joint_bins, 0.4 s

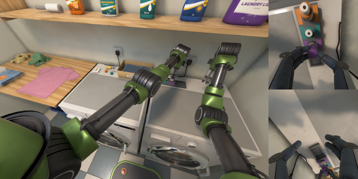R joints 7 58 75 -10 -94 -169, 757 -325 139, 0 0 -100, -92 38 0, 64, tips 0 -41 145, 12 40 146, -12 39 146. L joints -26 81 18 -9 -59 -167, 799 -118 90, 1 0 -100, 97 -25 1, 15, tips 0 17 144, 12 -17 146, -12 -14 146. Torso joints 427. Base. Camera 111 20 583, 66 19 -73, 27 -96 0

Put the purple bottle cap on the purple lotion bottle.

128 128 127 128 128 128 130 128 128 128 128 128 128 128 128 128 128 128 128 128 129 128 0 128 128 128 128 128 128 128 128 128 128 128 128 128
